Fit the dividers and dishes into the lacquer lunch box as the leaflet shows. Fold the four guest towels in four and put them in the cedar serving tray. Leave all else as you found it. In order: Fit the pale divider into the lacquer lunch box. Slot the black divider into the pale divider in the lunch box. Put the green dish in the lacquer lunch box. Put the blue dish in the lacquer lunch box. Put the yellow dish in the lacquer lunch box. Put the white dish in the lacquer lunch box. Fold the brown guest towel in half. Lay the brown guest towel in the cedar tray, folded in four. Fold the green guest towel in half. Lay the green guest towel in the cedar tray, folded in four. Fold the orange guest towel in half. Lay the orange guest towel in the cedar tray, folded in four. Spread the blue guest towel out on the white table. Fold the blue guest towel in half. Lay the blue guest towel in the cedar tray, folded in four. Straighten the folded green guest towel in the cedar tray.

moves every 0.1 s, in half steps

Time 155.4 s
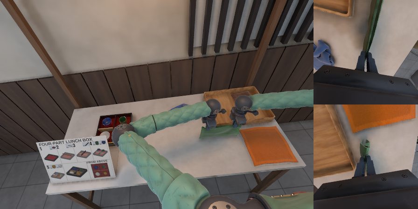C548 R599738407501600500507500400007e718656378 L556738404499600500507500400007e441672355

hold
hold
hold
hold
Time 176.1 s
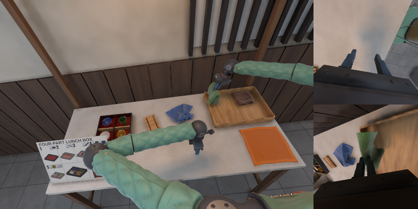C548 R584732485462592497592538507008e687643394 L532741371500600500507500400055e416668328

R513546500501500508500
R507528498e480530502
R505514497
hold
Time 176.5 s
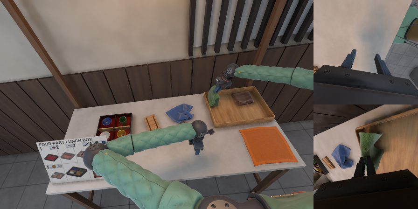C548 R585738485460591497591540507008e687648394 L532741371500600500507500400055e416668328

hold
hold
hold
hold
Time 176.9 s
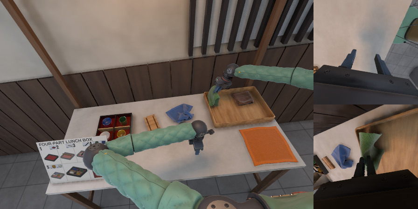C548 R585738485460592497591540507008e687648394 L532741371500600500507500400055e416668328

hold
R507502498
R514508498499502502500
R522514497
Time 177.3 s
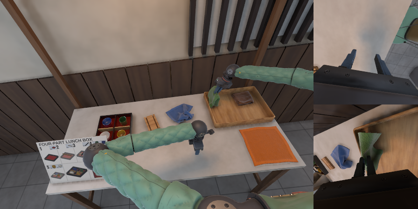C548 R587739485459591497591541506008e688649393 L532741371500600500507500400055e416668328

R530516498
R536514500
R538510500
R538506500
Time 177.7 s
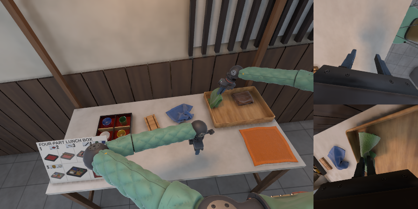C548 R594743485459591497591541506008e692651392 L533741371500600500507500400055e416668328

R538506500
R537508501
R536512500
R536518500
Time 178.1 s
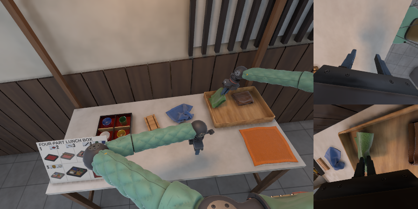C548 R601745486459591497591541506008e696653390 L532741371500600500507500400055e416668328

R531520499
R528522499
R528524499
R528524499
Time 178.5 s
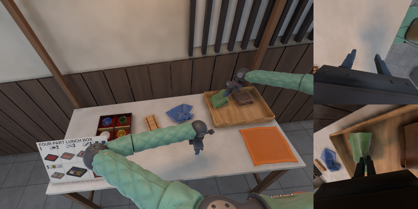C548 R607751486459591497591541506008e698656389 L532741371500600500507500400055e416668328

R528524499
R528526499
R526526500
R526524500e480524502
